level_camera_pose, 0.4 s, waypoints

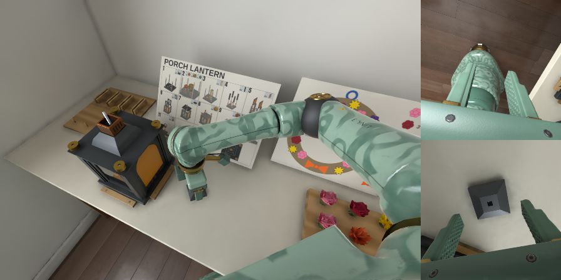R -47 526 250, 0 100 1, 32 1 -95, 78. L -424 384 3, 1 100 0, 32 0 95, 40. Base. Head -20 51. Camera 582, 0 78 63, 100 0 0
R488632313500600501532501405078 L394596251501600500532500595040 B500500500 E500500

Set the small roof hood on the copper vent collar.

R488642313500600500531500405078 E501500
